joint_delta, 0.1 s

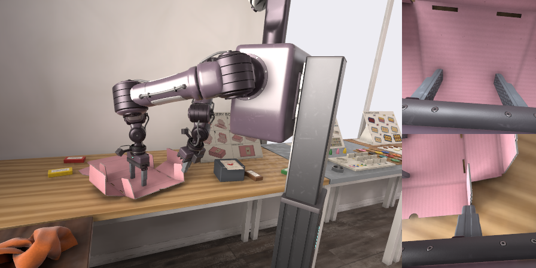R joints 98 -9 -124 109 -70 -23 39, 367 16 873, 41 -8 -91, -20 -98 0, 0. L joints 74 22 -99 67 -71 -8 34, 535 130 815, 0 0 -100, 98 -19 0, 85. Torso joints 771. Base. Camera -202 769 1261, 53 -81 -23, -83 -56 6

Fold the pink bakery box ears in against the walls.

R520529506490511516456501 L491497494490512498493500 T499 B500500500
